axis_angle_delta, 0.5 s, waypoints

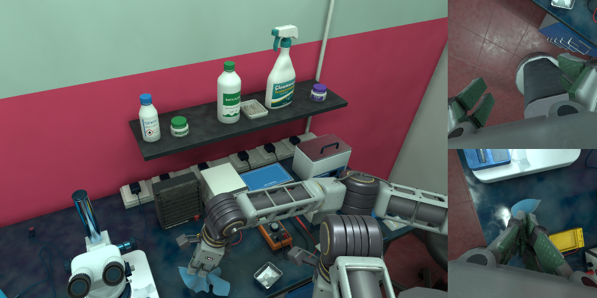R 745 8 98, 29 8 -95, 27 -96 0, 2. L 446 86 233, 0 0 -100, 0 -100 0, 112. Camera 520 442 882, 27 -74 -62, -94 -34 1

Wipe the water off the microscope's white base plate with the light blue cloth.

right position: 3.4 1.8 2.4; rotation: 0.32 -0.93 0.16 18.6; gripper: 0.4
left position: 0.0 0.0 0.0
